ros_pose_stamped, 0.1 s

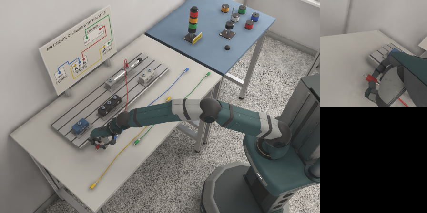R 810 -250 865, 21 20 -96, 76 -65 3, 0, tips 18 35 106, 19 56 108, 7 44 68. Base. Camera 748 518 2095, -18 -59 -79, -96 29 0
pose: {position: {x: 0.8099, y: -0.2497, z: 0.8649}, orientation: {x: -0.897, y: -0.417, z: -0.138, w: 0.045}}
gripper: {position: 0.0005}
thumb: {thumb_x: 0.0179, thumb_y: 0.0347, thumb_z: 0.1059}
index: {index_x: 0.0189, index_y: 0.0563, index_z: 0.1081}
middle: {middle_x: 0.0065, middle_y: 0.0441, middle_z: 0.0675}
base: {forward: 0.0000, left: 0.0000, turn_left: 0.000}

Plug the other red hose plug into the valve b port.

pose: {position: {x: 0.8022, y: -0.2651, z: 0.8996}, orientation: {x: -0.871, y: -0.480, z: -0.108, w: -0.012}}
gripper: {position: 0.0006}
thumb: {thumb_x: 0.0208, thumb_y: 0.0553, thumb_z: 0.0933}
index: {index_x: 0.0230, index_y: 0.0355, index_z: 0.0932}
middle: {middle_x: 0.0065, middle_y: 0.0441, middle_z: 0.0650}
base: {forward: -0.0001, left: 0.0000, turn_left: 0.000}
